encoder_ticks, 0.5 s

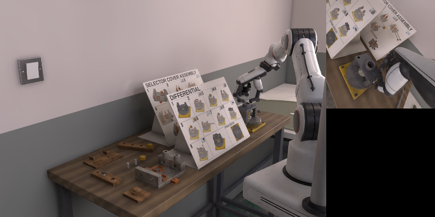R joints 44 47 61 13 88 -125, 637 -374 962, 0 1 -100, 73 69 0, 5, tips 23 47 154, 27 84 157, 9 63 99, -14 59 89, -31 57 80. Torso joints 515. Base. Camera -458 970 1457, 77 -57 -29, -60 -80 -2
2552,2588,2741,2197,3051,623,5,23,47,154,27,84,157,9,63,99,-14,59,89,-31,57,80,515,0,0,2048

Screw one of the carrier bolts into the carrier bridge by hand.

2552,2588,2741,2197,3051,623,0,16,59,153,35,73,155,9,63,99,-14,59,89,-30,57,80,515,0,0,2048
